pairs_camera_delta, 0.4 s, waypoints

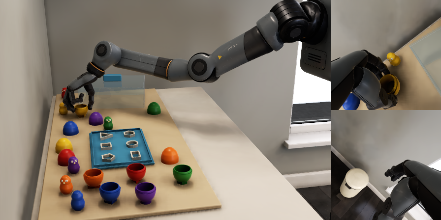R 610 -227 1765, 0 94 34, -36 -32 88, 96, tips 17 -13 122, 29 106 123, 6 107 125, -18 107 121. L -302 -12 1541, 1 94 33, 98 -8 18, 43, tips 17 -15 124, 26 -76 124, 6 -74 124, -13 -40 66. Base. Camera 1386, -1 -94 -34

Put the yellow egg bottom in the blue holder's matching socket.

R: position x=+0 y=+0 z=+0 thumb thumb_x=+0 thumb_y=+0 thumb_z=+0 index index_x=+0 index_y=+0 index_z=+0 ring ring_x=+0 ring_y=+0 ring_z=+0 | L: position x=+1 y=-2 z=-1 grip=-17 thumb thumb_x=+2 thumb_y=-28 thumb_z=-6 index index_x=-1 index_y=+15 index_z=-3 middle middle_x=+0 middle_y=+13 middle_z=-4 ring ring_x=+0 ring_y=+0 ring_z=-4 | base forward=+0 left=+0 turn_left=+0.0
